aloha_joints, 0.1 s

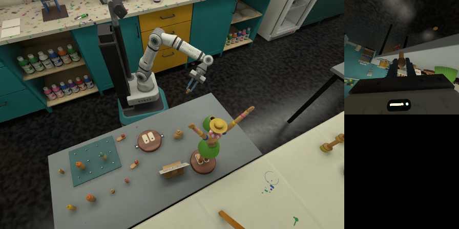R joints 36 18 91 -50 93 91, 335 -408 778, -66 -47 -59, 73 -59 -34, 21. Torso joints 55. Base. Camera 8 -1187 1662, 15 56 -82, 97 -24 1
[0.625, 0.306, 1.596, -0.873, 1.622, 1.587, 0.19, 0.055, 0.000, 0.000, 0.000]

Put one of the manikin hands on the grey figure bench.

[0.704, 0.327, 1.514, -0.919, 1.491, 1.683, 0.00, 0.055, 0.000, 0.000, 0.001]
